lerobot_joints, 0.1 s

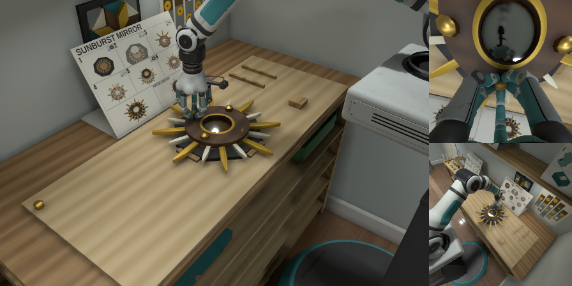R joints -20 59 81 0 40 -41, 636 212 67, 0 0 -100, 48 88 0, 19, tips 0 -16 147, 16 -6 146, 11 14 147, -11 15 147, -17 -5 146. Torso joints 788. Base. Camera -111 902 743, 54 -57 -62, -72 -69 1
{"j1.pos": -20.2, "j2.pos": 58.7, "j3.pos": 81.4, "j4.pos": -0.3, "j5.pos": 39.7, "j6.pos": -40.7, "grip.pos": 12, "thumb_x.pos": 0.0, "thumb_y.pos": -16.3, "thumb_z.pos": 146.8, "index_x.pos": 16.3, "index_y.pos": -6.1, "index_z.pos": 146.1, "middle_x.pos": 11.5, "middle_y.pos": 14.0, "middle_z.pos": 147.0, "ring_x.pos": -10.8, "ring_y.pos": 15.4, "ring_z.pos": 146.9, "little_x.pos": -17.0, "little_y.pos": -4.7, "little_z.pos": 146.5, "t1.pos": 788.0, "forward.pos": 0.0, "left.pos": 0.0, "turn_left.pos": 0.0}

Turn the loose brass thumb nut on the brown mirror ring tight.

{"j1.pos": -20.2, "j2.pos": 58.8, "j3.pos": 81.4, "j4.pos": -0.2, "j5.pos": 39.4, "j6.pos": -15.2, "grip.pos": 3, "thumb_x.pos": 0.0, "thumb_y.pos": -4.3, "thumb_z.pos": 140.2, "index_x.pos": 3.3, "index_y.pos": 1.9, "index_z.pos": 138.1, "middle_x.pos": -0.5, "middle_y.pos": 1.0, "middle_z.pos": 138.0, "ring_x.pos": -1.2, "ring_y.pos": 0.2, "ring_z.pos": 137.3, "little_x.pos": -2.0, "little_y.pos": -1.7, "little_z.pos": 138.5, "t1.pos": 787.9, "forward.pos": 0.0, "left.pos": 0.1, "turn_left.pos": 0.0}
